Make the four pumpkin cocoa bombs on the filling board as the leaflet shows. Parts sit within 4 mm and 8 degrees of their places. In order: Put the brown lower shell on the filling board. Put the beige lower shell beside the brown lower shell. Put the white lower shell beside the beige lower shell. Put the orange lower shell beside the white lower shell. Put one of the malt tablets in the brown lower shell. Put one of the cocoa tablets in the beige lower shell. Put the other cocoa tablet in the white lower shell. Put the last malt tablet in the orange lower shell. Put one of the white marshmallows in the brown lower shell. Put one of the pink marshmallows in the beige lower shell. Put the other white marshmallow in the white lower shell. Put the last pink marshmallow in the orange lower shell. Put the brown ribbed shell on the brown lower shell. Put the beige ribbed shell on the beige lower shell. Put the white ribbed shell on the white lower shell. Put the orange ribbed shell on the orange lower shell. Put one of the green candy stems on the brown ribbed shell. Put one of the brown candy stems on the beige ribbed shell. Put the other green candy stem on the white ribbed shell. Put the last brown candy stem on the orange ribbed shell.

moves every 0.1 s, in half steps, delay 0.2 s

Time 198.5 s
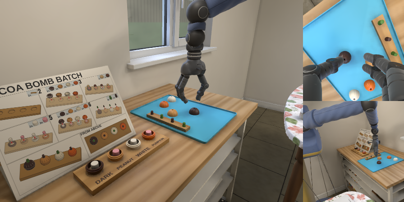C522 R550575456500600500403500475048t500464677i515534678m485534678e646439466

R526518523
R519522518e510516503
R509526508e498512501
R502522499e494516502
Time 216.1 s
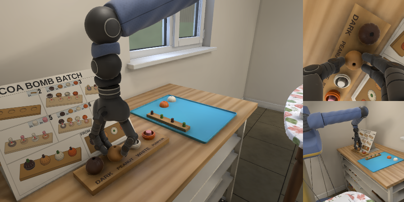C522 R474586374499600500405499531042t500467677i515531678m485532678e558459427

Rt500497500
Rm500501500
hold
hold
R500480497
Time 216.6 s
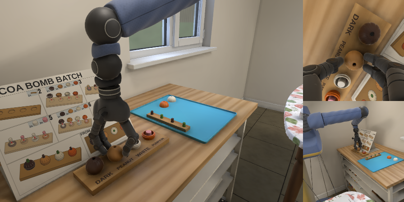C522 R474586374499600500405500531048t500464677i515534678m485535678e559459427

R502460499
R512442509
R528434519
R549448540500498500500e547460537
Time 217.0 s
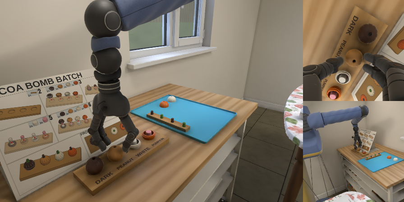C522 R476578375499600500405499531048t500464677i515534678m485535678e560455429

R570472557500494497500
R578488568499494498500
R580494570499494498500e581492559
R575498574500494500500e578490551
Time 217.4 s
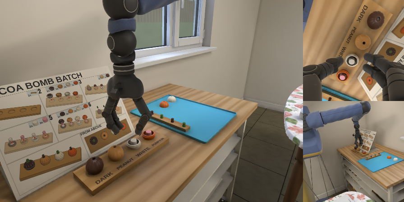C522 R488572386499600500404499528048t500464677i515534678m485535678e574448440

R568496574502494499500e577490547
R561496579500492497500e577494544
R556498585500492497500e576492540
R548498592500494500500e571490533
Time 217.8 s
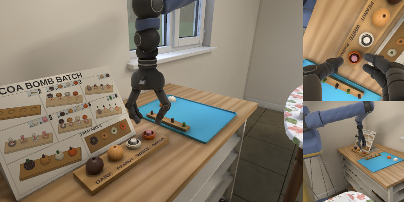C522 R503572403499600500403499523048t500464677i515534678m485535678e591446450

R544498592500494500500
R539498596502492499500
R534498595502492499500
R529496596502494499500e548492516
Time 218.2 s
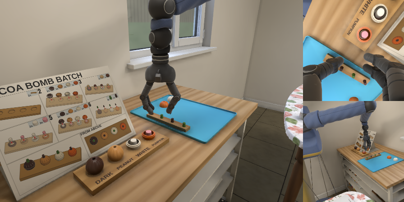C522 R513572424499600500402499518048t500464677i515534678m485535678e607444457

R526496599500494500500
R523496598500492500500
R526498599502492499500
R524498600502492499500e526498508
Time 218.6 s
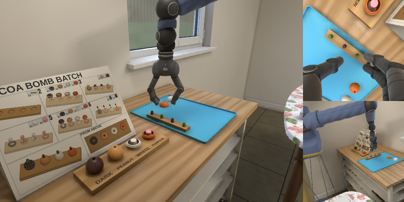C522 R519572445499600499401500512048t500464677i515534678m485535678e618443461

R523496601502494499500e522496506
R522496600503494500500e519500505
R523498598501492502500e516504505
R523500598500492500500
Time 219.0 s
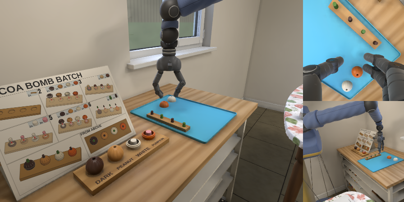C522 R524572468500600500400500507048t500464677i515534678m485535678e623442462

R523502598503494500500
R523508598503494500500
R524514596503494500500
R518524582e482524499
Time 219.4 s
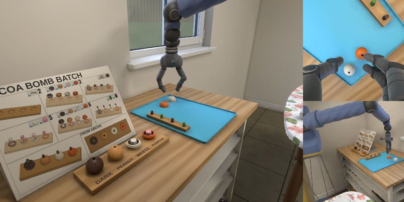C522 R529573490500600499400500502048t500464677i515534678m485535678e626443463

R513534563502496499500
R507536532
R503530510
R502516499
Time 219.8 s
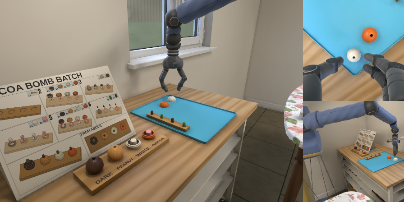C522 R532581504500600499400500499048t500464677i515534678m485535678e623448463

hold
hold
hold
hold
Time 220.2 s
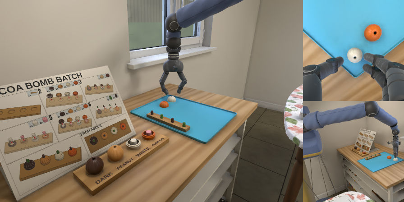C522 R533583504500600500400500499048t500464677i515534678m485535678e623449463

hold
R498496497
hold
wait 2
R499510498
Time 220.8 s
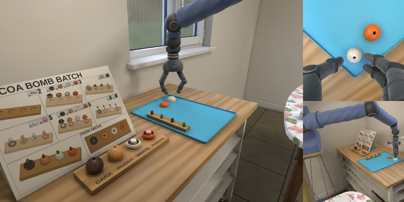C522 R532583504500600500400500499048t500464677i515534678m485535678e623449463

R498524497
R498536497
R499536498
R500528497
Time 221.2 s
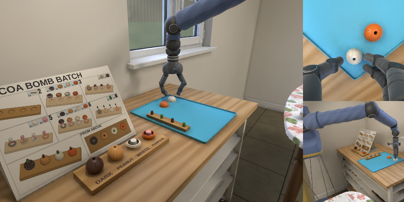C522 R532588505500600500400500499048t500464677i515534678m485535678e622453463

R499516496t500505500i500496500m500496500
R499508496501500502500t500506500i500495500m500495500
Ri500495500m500495500
R500500497t500506500i500495500m500495500
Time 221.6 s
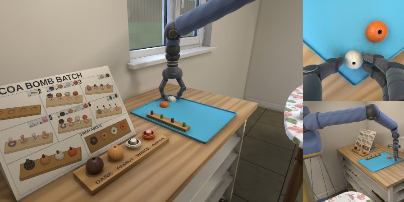C522 R532593505500600500400500499042t500467677i515532678m485532678e621456463

Rt500501500i500495500m500499500
R500498497t500502499i500499499m500499499
Rt500505498i500497499m500496499
R500496497
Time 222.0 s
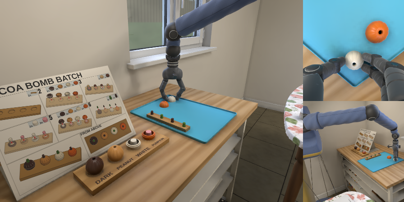C522 R532593504500600500400500499038t500469677i515529678m485531678e621457463

R500480497e493492498
R498460494e499478498
R495434484m500497499e500464497
R491418469
R485418448500498500500
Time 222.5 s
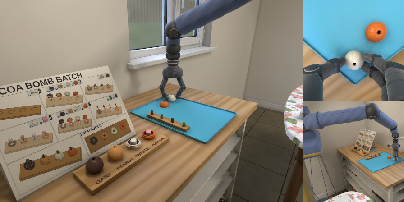C522 R532588504500600500400500499037t500470676i515529678m485530678e623451463

R479428430
R472446415499498498500
R469462405499498498500e481478492
R467476399499498498500e475484491
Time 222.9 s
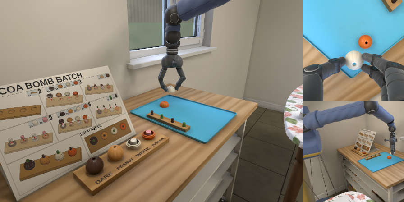C522 R528572492499600501400499498037t500470676i515529678m485530678e625442462

R467484399499498498500e474494492
R467492399499496498500e471500492
R467494399e468504492
R467496396498498501500e468506492
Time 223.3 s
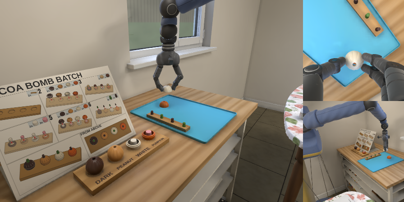C522 R521568471500600501400500496037t500470676i515529678m485530678e620438461

R467498399498498501500e464506490
R466498397e457508488
R464498399499498498500e453508486
R463498400500496500500e448508482
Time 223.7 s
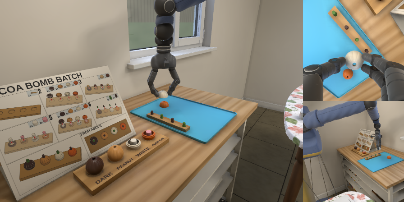C522 R513568447500600500400500494037t500470676i515529678m485530678e613438458

R463498400e447508480
R461498401500498500500e442508477
R458498401499498498500e440510475
R455498403497496500500e438512472
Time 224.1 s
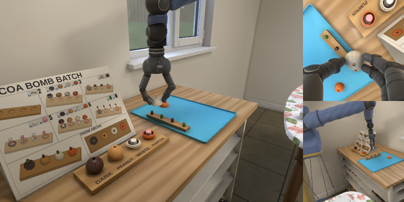C522 R506568428500600501400500492037t500470676i515529678m485530678e601438454

R452498406e434512468
R448500406500498500500e432512464
R446502408e428516460
R450510420501498502500e435520462
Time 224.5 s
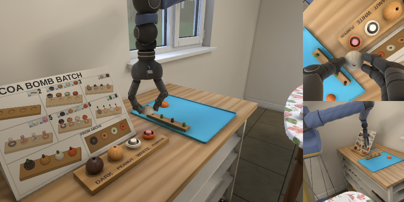C522 R495568406500600500400500490037t500470676i515529678m485530678e586440446

R460520432e448524469
R477526457e468524482
R491526482
hold
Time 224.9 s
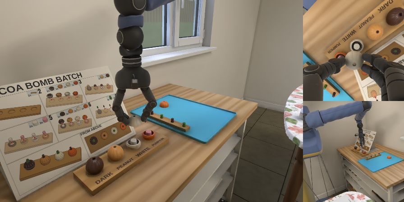C522 R487571392500600500401500489037t500470676i515529678m485530678e574444439

R502504499
hold
hold
R500508490
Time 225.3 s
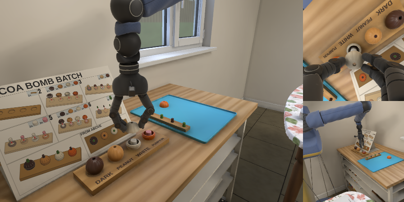C522 R487574392500600500401500489037t500470676i515529678m485530678e574445439

R501520484
R502530483
R502534486
R503534490
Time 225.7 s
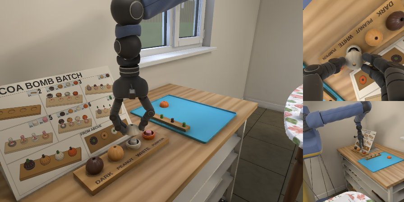C522 R487577390500600500401500489037t500470676i515529678m485530678e573449439

R502530493
R500520497
R500512497t500503499m500498499
R500506497t500501500i500499500m500499500
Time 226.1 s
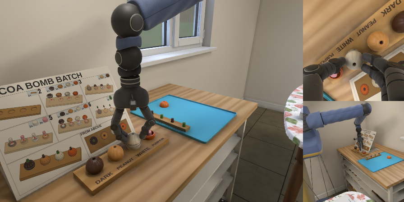C522 R487585388500600500401500489037t500470676i515529678m485530678e571454438

Rt500499500i500501500m500501500
Rt500498500i500502500m500502500
Rt500497500i500504500m500504500
Rt500496500i500504500m500504500
hold
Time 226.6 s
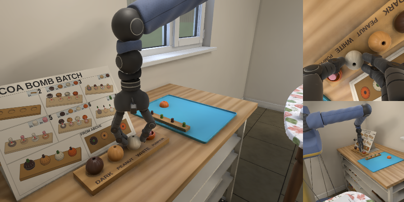C522 R487586388500600500401500489041t500468677i515531678m485532678e571454438

Rm500501500
Rt500499500
Rt500499500
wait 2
R500480497e498486497
R503458500e507472502
R510432510e520458510
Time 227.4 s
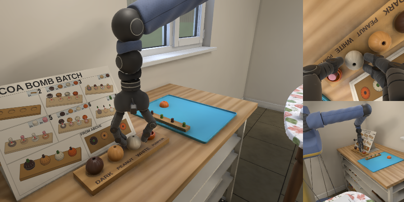C522 R487585389500600500401500489048t500464677i515534678m485535678e572453438

R524420524e539448521
R542428548e559452533
R558454569e573468542
R564476582e577484544
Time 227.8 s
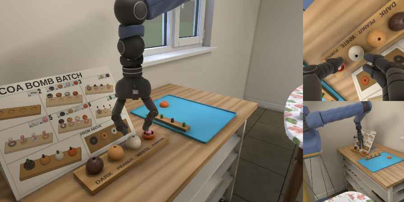C522 R491572393499600501401499489048t500464677i515534678m485535678e580442443

R559492589499500498500e575492541
R550498593e571496536
R542498597e565498531
R536496601e562498528
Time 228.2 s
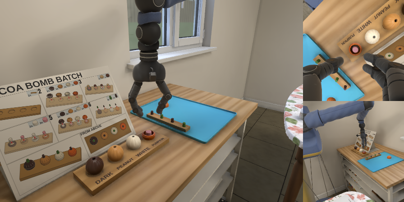C522 R504568411499600500401499489048t500464677i515534678m485535678e597439452

R530498604e553500522
R525498604e543502517
R523496604502502499500e539502515
R520498604e533506513
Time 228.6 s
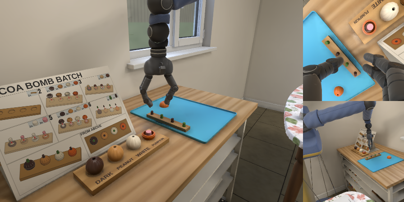C522 R511568434499600500401499489048t500464677i515534678m485535678e609438457

R517498606e529504511
R517502606e519508508
R517506606e512510506
R516516602
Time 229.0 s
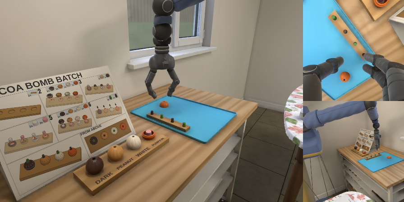C522 R515568457500600499401500490048t500464677i515534678m485535678e616438459

R515524597
R513540581
R510552558
R505548529e486538501
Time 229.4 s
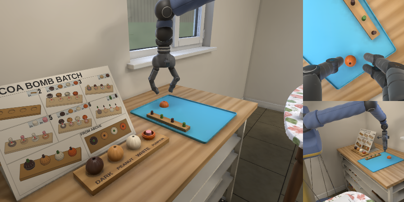C522 R519574481500600499401500490048t500464677i515534678m485535678e617443461

R501536507e487528500
R499516498e492514499
hold
hold
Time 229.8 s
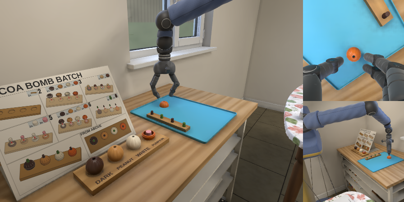C522 R520583486500600500401500490048t500464677i515534678m485535678e615448461

hold
R500512497
R500528497
R502538496
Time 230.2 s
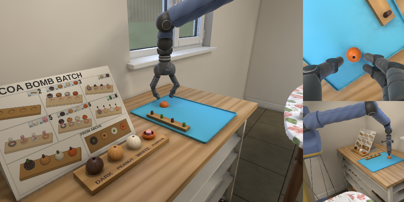C522 R520584486500600500401500490048t500464677i515534678m485535678e615449461

R500536497
R500528497
R499518496t500504500i500495500m500496500
R500508497t500505500m500495500
